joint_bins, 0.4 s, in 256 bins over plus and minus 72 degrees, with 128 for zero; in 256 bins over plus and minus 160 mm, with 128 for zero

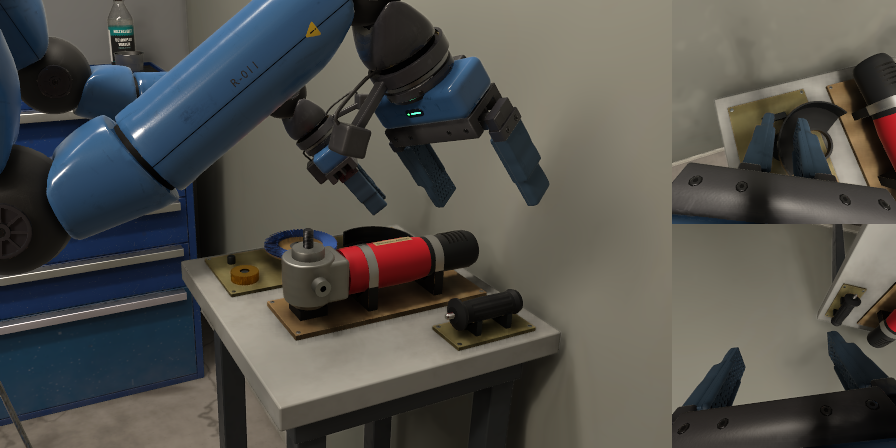R joints 9 7 122 0 -93 -30, 553 -288 247, 57 -9 -82, -27 92 -28, 94. L joints -1 19 70 20 -53 148, 682 138 78, 59 -29 -75, -44 -90 0, 24. Torso joints 841. Base. Camera 157 -781 449, 41 83 -36, 90 -44 2

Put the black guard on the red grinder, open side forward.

128 128 128 128 128 128 255 128 129 123 129 132 126 65 128 128 128 128
